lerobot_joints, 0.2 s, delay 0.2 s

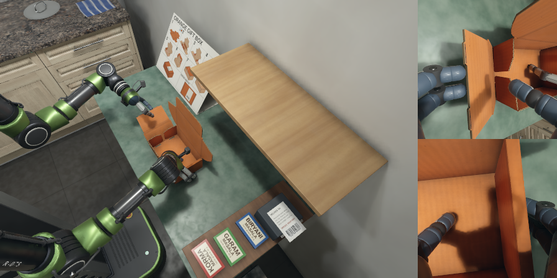R joints -14 -5 95 35 -62 85, 512 -76 22, 44 -5 -90, 0 -100 5, 80, tips 0 -50 146, 12 48 147, -12 48 147. L joints 22 -3 96 74 -98 65, 503 188 110, 42 -48 -77, -13 -87 47, 46, tips 0 32 129, 12 -32 131, -12 -31 131. Torso joints 788. Base. Camera 349 -474 925, 30 44 -85, 83 -55 1
{"right_j1.pos": -14.3, "right_j2.pos": -5.4, "right_j3.pos": 95.4, "right_j4.pos": 34.8, "right_j5.pos": -61.7, "right_j6.pos": 85.0, "right_grip.pos": 64, "right_thumb_x.pos": 0.0, "right_thumb_y.pos": -49.6, "right_thumb_z.pos": 145.7, "right_index_x.pos": 11.5, "right_index_y.pos": 47.5, "right_index_z.pos": 146.7, "right_middle_x.pos": -11.5, "right_middle_y.pos": 47.8, "right_middle_z.pos": 146.8, "left_j1.pos": 22.0, "left_j2.pos": -2.6, "left_j3.pos": 96.1, "left_j4.pos": 73.8, "left_j5.pos": -98.0, "left_j6.pos": 64.8, "left_grip.pos": 37, "left_thumb_x.pos": 0.0, "left_thumb_y.pos": 32.2, "left_thumb_z.pos": 129.3, "left_index_x.pos": 11.5, "left_index_y.pos": -31.5, "left_index_z.pos": 130.9, "left_middle_x.pos": -11.5, "left_middle_y.pos": -30.6, "left_middle_z.pos": 130.8, "t1.pos": 788.5, "forward.pos": 0.0, "left.pos": 0.0, "turn_left.pos": 0.0}

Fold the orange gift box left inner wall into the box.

{"right_j1.pos": -15.2, "right_j2.pos": -5.0, "right_j3.pos": 94.1, "right_j4.pos": 32.9, "right_j5.pos": -61.1, "right_j6.pos": 85.9, "right_grip.pos": 68, "right_thumb_x.pos": 0.0, "right_thumb_y.pos": -54.7, "right_thumb_z.pos": 146.1, "right_index_x.pos": 11.5, "right_index_y.pos": 47.3, "right_index_z.pos": 146.3, "right_middle_x.pos": -11.5, "right_middle_y.pos": 48.1, "right_middle_z.pos": 146.8, "left_j1.pos": 29.1, "left_j2.pos": 4.7, "left_j3.pos": 88.9, "left_j4.pos": 74.1, "left_j5.pos": -109.7, "left_j6.pos": 61.8, "left_grip.pos": 36, "left_thumb_x.pos": 0.0, "left_thumb_y.pos": 32.0, "left_thumb_z.pos": 129.1, "left_index_x.pos": 11.5, "left_index_y.pos": -31.3, "left_index_z.pos": 130.9, "left_middle_x.pos": -11.5, "left_middle_y.pos": -31.2, "left_middle_z.pos": 130.4, "t1.pos": 787.9, "forward.pos": 0.0, "left.pos": 0.0, "turn_left.pos": 0.0}
